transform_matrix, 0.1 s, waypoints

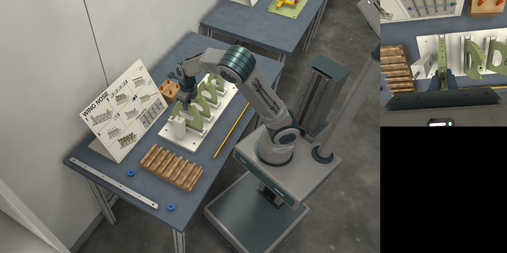R 194 -411 177, 1 0 -100, -95 -32 0, 16. Base. Camera 829 341 1255, -41 -47 -78, -75 66 0
matrix: 0.318 -0.948 0.005 0.194 -0.948 -0.318 -0.004 -0.411 0.006 -0.003 -1.000 0.177; gripper: 0.016
base: 0.000 0.000 0.000

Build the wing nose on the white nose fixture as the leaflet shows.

matrix: 0.318 -0.948 0.005 0.194 -0.948 -0.318 -0.004 -0.411 0.006 -0.004 -1.000 0.171; gripper: 0.000
base: 0.000 0.000 -0.001
